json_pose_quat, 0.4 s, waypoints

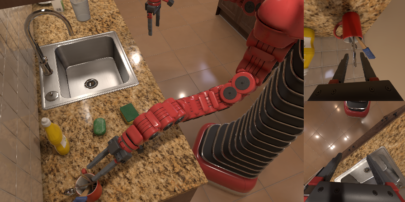R 631 4 1129, 0 0 -100, 0 100 0, 80. L 511 756 1073, 50 74 -46, -83 56 1, 36. Camera 226 909 1784, 26 -56 -79, -91 -42 0
{"right": {"position": [0.631, 0.004, 1.129], "rotation": [0.001, 0.000, -1.000, 0.000], "gripper": 0.080}, "left": {"position": [0.511, 0.756, 1.073], "rotation": [0.458, -0.396, 0.756, 0.249], "gripper": 0.036}}

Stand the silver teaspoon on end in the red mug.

{"left": {"position": [0.565, 0.836, 1.024], "rotation": [0.459, -0.395, 0.756, 0.248], "gripper": 0.034}}
